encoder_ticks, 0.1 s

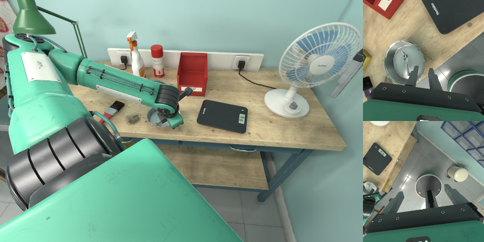R joints 116 16 -88 94 -64 97 -99, 501 20 418, 0 0 -100, 0 -100 0, 110. L joints 7 90 -34 132 47 -72 45, 404 475 68, 27 28 -92, -10 -94 -31, 27. Torso joints 702. Camera 106 63 631, 43 51 -74, 76 -65 0
3368,2228,1051,3122,1317,3153,919,110,2126,3069,1663,3551,2580,1223,2559,27,702

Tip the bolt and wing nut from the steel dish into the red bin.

3368,2229,1051,3123,1317,3153,919,110,2115,3048,1653,3529,2556,1227,2566,27,702
